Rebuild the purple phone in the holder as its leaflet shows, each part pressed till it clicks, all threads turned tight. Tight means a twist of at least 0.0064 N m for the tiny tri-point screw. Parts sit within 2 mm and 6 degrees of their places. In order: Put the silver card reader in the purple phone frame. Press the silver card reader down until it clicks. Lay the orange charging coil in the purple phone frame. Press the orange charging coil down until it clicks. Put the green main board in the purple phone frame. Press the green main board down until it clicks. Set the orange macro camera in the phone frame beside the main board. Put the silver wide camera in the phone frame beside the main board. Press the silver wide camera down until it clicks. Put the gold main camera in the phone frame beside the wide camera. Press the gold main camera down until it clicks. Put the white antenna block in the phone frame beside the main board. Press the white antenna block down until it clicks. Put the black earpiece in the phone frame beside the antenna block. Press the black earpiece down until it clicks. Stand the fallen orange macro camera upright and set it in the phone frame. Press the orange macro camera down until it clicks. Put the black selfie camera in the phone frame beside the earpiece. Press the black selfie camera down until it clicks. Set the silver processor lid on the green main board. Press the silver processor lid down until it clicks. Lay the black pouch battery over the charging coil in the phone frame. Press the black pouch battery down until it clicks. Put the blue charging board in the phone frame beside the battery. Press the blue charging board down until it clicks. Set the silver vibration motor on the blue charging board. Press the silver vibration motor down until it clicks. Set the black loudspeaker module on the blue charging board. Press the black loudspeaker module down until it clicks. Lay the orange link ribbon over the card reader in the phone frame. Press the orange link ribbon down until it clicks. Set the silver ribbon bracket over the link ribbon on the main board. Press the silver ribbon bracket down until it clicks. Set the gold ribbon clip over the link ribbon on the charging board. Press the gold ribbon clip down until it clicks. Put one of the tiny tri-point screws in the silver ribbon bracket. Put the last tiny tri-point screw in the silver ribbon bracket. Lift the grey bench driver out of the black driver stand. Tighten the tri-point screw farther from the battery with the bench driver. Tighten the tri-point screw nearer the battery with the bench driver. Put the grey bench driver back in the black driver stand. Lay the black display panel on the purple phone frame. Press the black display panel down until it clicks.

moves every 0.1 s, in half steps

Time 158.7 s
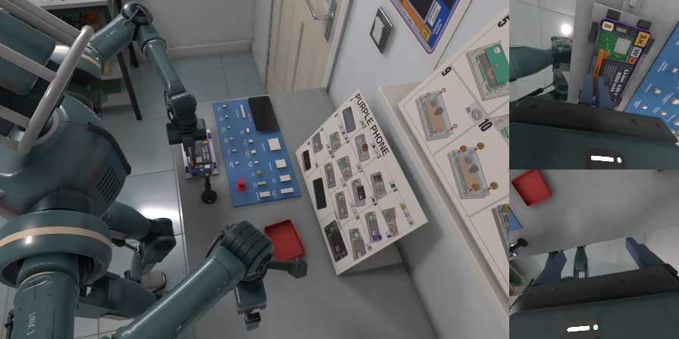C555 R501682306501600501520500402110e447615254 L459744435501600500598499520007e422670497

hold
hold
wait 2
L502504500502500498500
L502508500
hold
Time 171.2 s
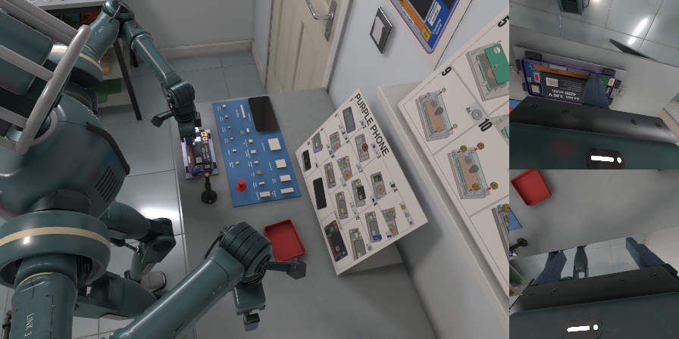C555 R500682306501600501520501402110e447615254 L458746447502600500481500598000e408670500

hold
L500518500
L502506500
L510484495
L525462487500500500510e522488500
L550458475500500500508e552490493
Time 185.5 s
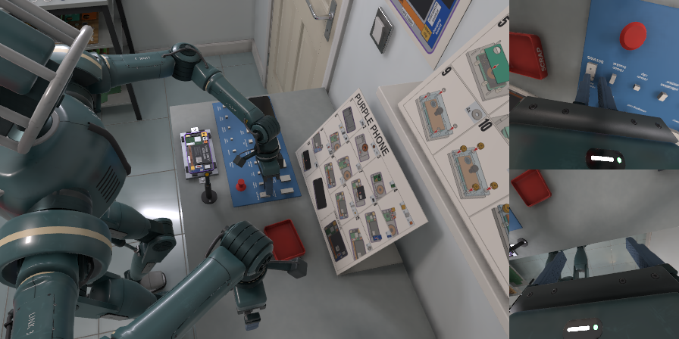C555 R500682306501600501520500402110e447615254 L520746403509595471482530593015e459679466

L502500496
hold
hold
L500500498500500500491
hold
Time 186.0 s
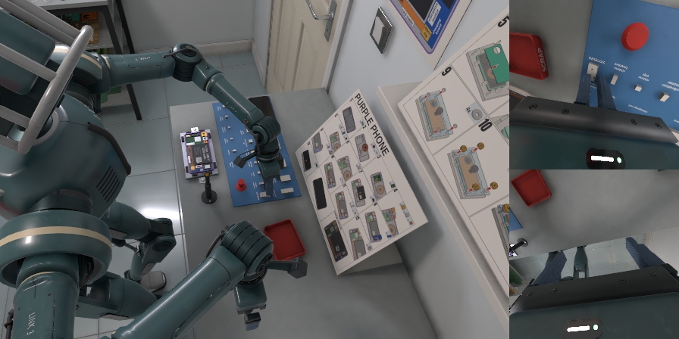C555 R501682306501600501520500402110e447615254 L520746402509595471482530594009e459679466

hold
hold
L500504502498500500500
L500504500486500497500
L500504500473500495500
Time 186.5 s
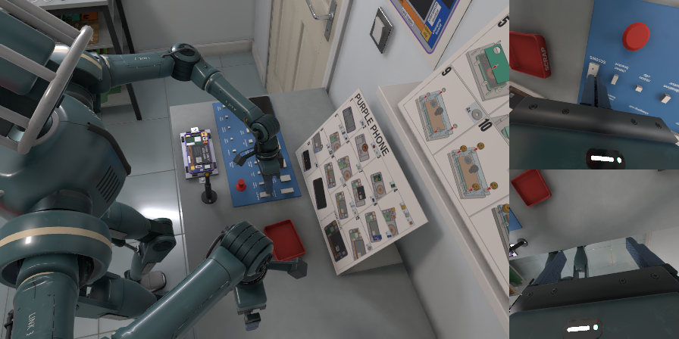C555 R501682306501600501520500402110e447615254 L520746402510593464482537591002e458680467

L498504500469502493500
L498504502471500495500
L500504502483500496500
hold
L500500500500500500500
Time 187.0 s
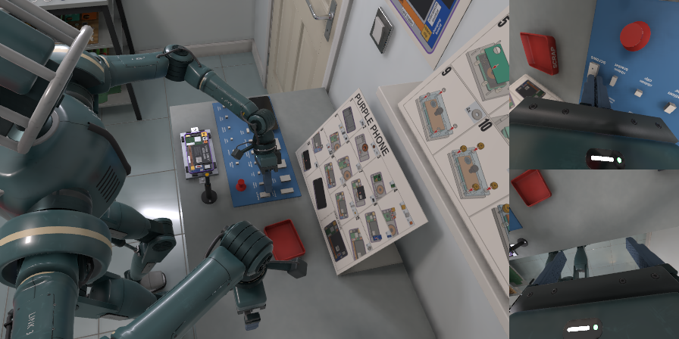C555 R500682306501600501520500402110e447615254 L520746402513585449484553583002e452685472

L500496500
L500490500
L500486500
hold
hold
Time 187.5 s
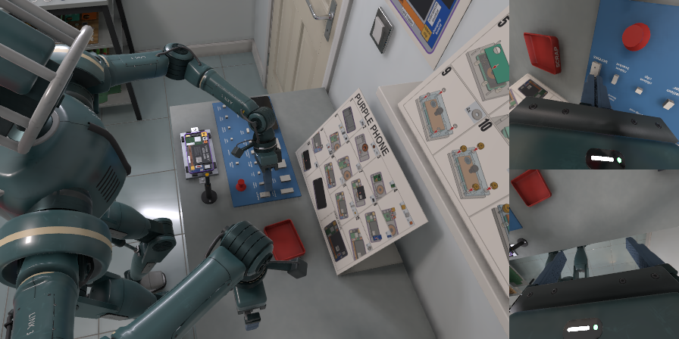C555 R501682306501600501520500402110e447615254 L520744402513585449484553584002e452684472

hold
L500496500
L498490500
L489480509502500500500
L472474519506500501500
L447474536511500505500
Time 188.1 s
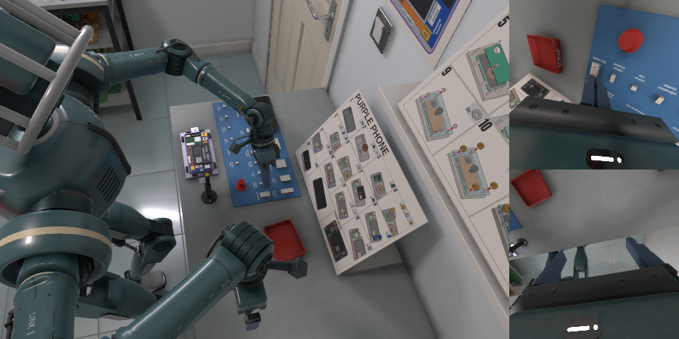C555 R501682306501600501520500402110e447615254 L517740404513586451484551585002e450682475

L427480550515500504500
L416486559519500504500
L410494562521500506500
L406498564521500506500
L406500564521502506500e438470543
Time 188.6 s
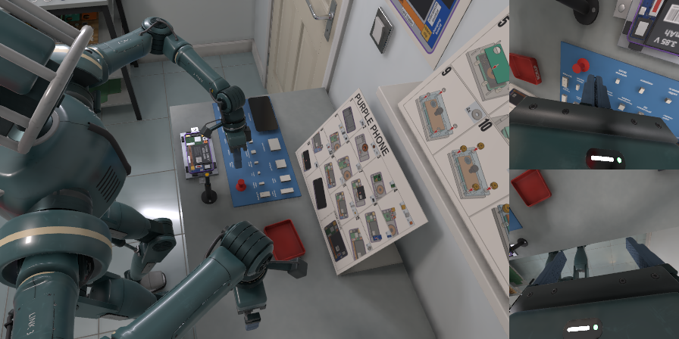C555 R501682306501600501520500402110e447615254 L494737420510594467482535592002e435674490

L406502564521502508500
L406500564521500508500
L406504564521500506500
L408506562521500506500
L415512555519500506500
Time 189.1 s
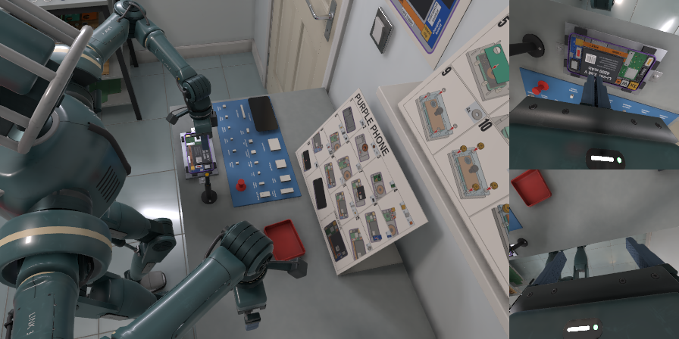C555 R500682306501600501520500402110e447615254 L469737438505599486481515597002e416668499

L427518550517500506500
L451520535511500505500
L474520519506500501500
L488516505
L498510500
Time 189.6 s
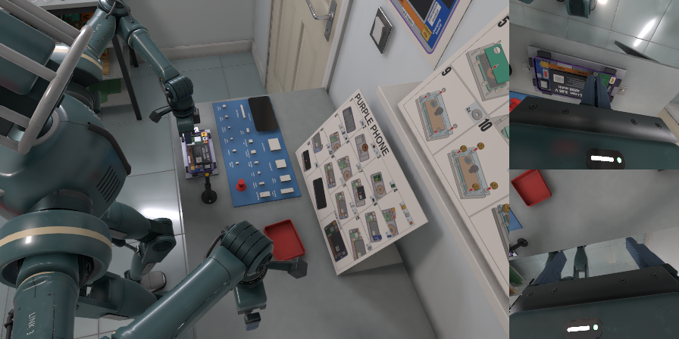C555 R501682306501600501520500402110e447615254 L457742446503600495480506598002e406667501

hold
hold
hold
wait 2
L500508502
L500514502
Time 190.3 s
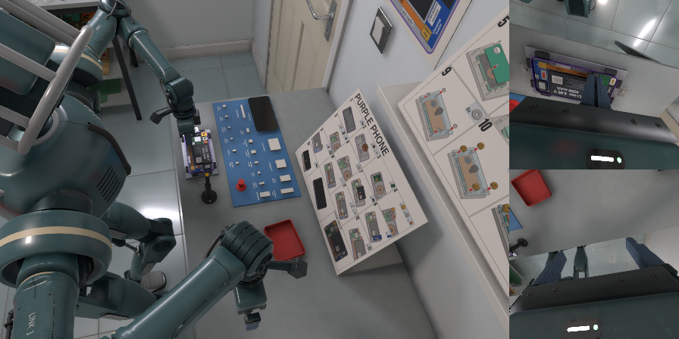C555 R501682306501600501520500402110e447615254 L457744446503600495480506598002e406668501

L500512500498500502500
L500506500
L502504500500500500500
L502500500500500498506
L500500500
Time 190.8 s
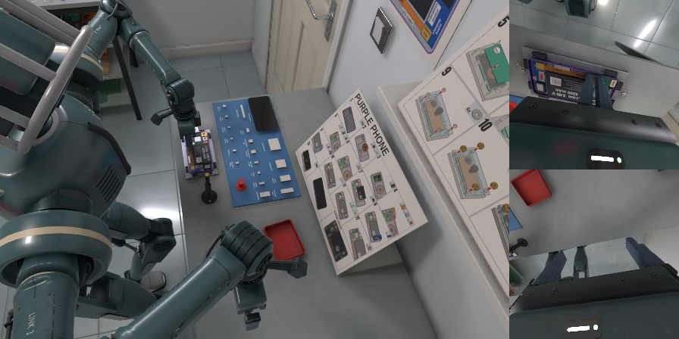C555 R501682306501600501520500402110e447615254 L458745446502600494480506598007e406668501

L500500500500500500500
hold
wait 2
L500496500
L502488500
L511478491
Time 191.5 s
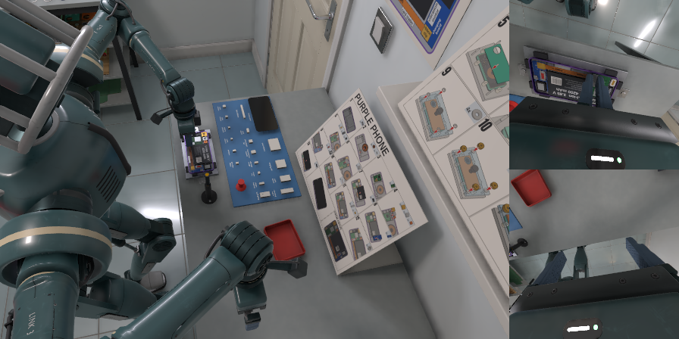C555 R501682306501600501520500402110e447615254 L458744446502600494480506598007e406668501

L526470479498500500493
L548470463494500499500
L569476450492500499500e577504482
L580484439492502499500e594504472
L586492435492500497500
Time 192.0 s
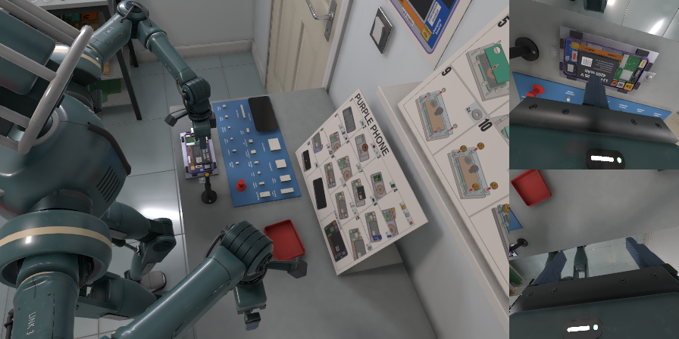C555 R500682306501600501520500402110e447615254 L470738437503599490480511597000e422669497

L589498432492500497500
L589500432490500497500
L587500432490500497500
L588502434490500497520
L588504434492500497500
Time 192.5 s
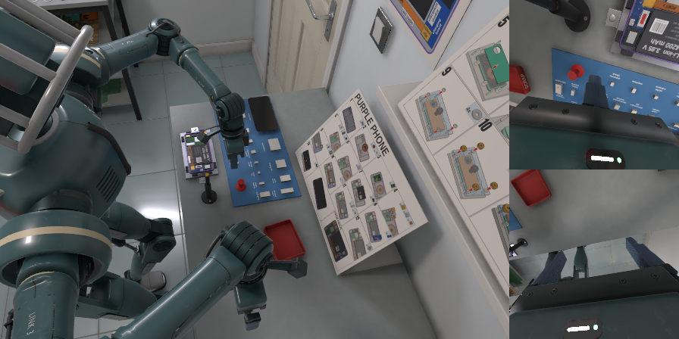C555 R501682306501600501520500402110e447615254 L496737416504598480481521596000e445674483

L588506434492500497500
L578514439492500497500
L567520449492500497500
L545522467
L524522483498500498500
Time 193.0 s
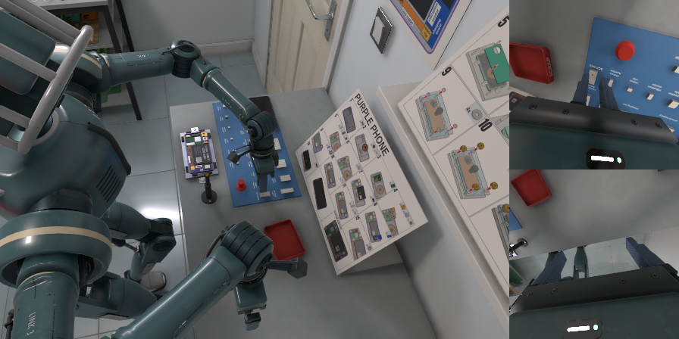C555 R501682306501600501520500402110e447615254 L515740401506596473482527594020e458678467

L510516495
L502510500
hold
hold
L500500502
hold
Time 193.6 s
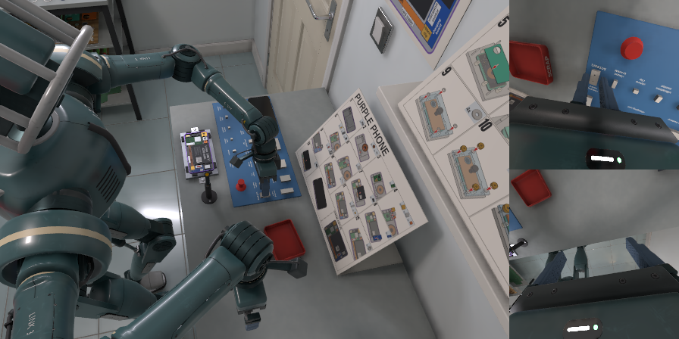C555 R501682306501600501520500402110e447615254 L517744400506596473482528594020e459680466

hold
hold
L500504500500500498495
L502506500
L502510502498498498500
L502510502498498496500
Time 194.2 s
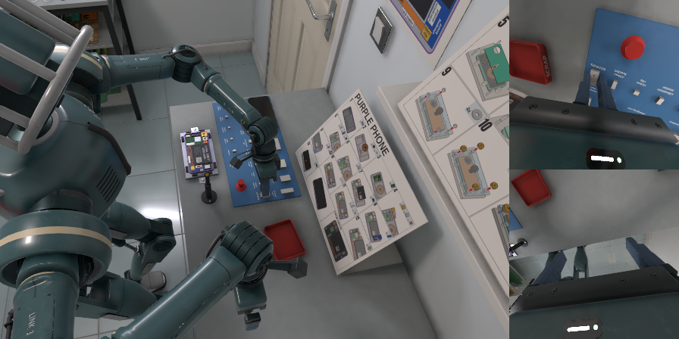C555 R501682306501600501520500402110e447615254 L517745400508596472481529594015e458680466

L502510502
L502508500
L500506498
L500504500
L500504500
hold
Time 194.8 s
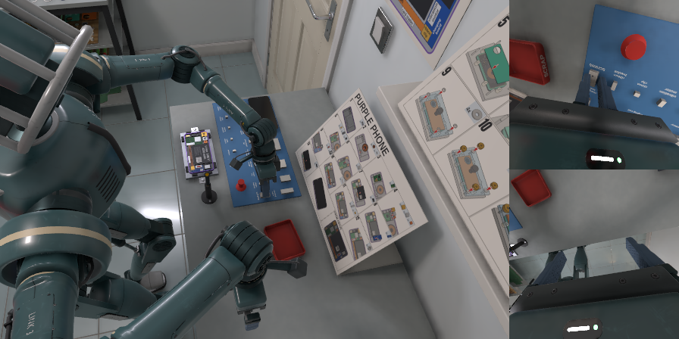C555 R500682306501600501520500402110e447615254 L517746400509595471482530594015e458681466

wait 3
L498504504
L497502508
L497502510
L497502510
L500500504
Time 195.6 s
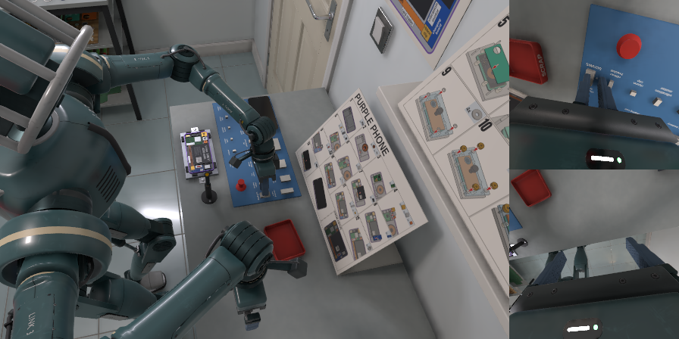C555 R501682306501600501520500402110e447615254 L517746402509595471482530594015e457681467

L502498498
L502500496500500500500
hold
hold
L500500498500500500491
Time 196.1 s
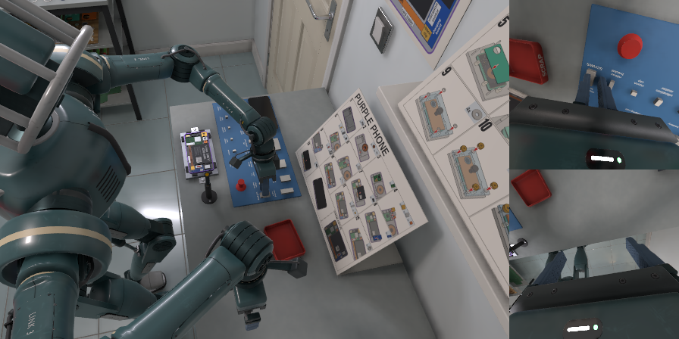C555 R501682306501600501520500402110e447615254 L517746402509595471482530594015e457681467

hold
hold
hold
L500504502498500500500
L500504502486500497500
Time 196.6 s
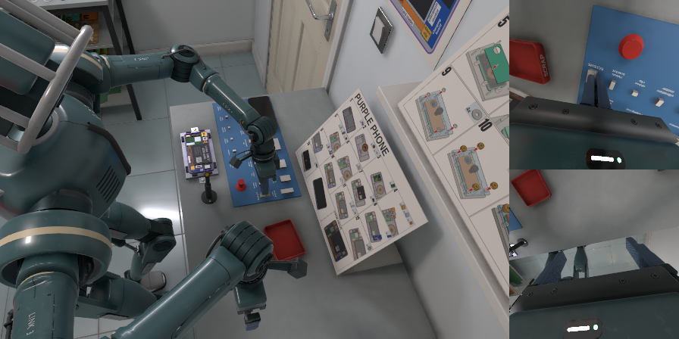C555 R500682306501600501520500402110e447615254 L517746401509595469482532593002e457681467

L500504502473500495500
L500504502469500493500
L500504502471500495500
L500504502483500496500
L500502502
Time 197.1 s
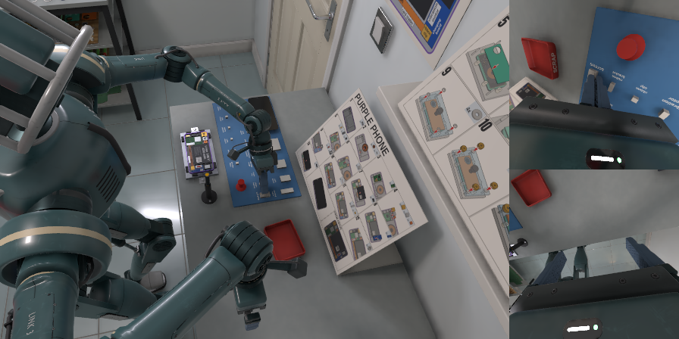C555 R500682306501600501520500402110e447615254 L517746401513585449484553583002e450687473

L500500502500500500500
L500496502
L500490502
L500486500
hold
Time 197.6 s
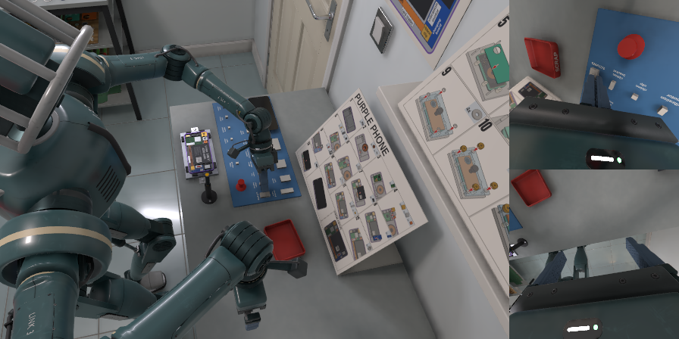C555 R501682306501600501520500402110e447615254 L517744402513585449484553583002e450686473

hold
L500500500
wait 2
L496498498
L489498495
L483498494
L477500490
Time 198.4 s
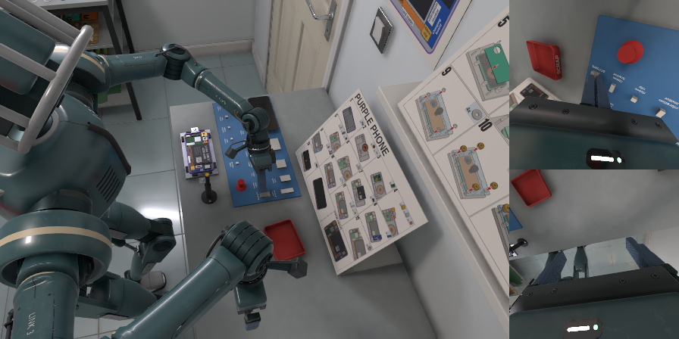C555 R501682306501600501520500402110e447615254 L515744401513585449484553583002e449686474

L481500492e495492509
L487500495
L494498499
hold
L500500500
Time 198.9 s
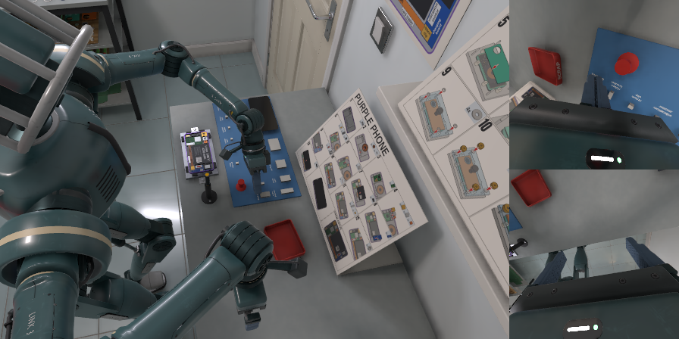C555 R501682306501600501520500402110e447615254 L512743400513585449484553583002e448685476

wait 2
L500496500
L500490500
L502486500504490502500
L502484502506478503506
L502490504513464505500
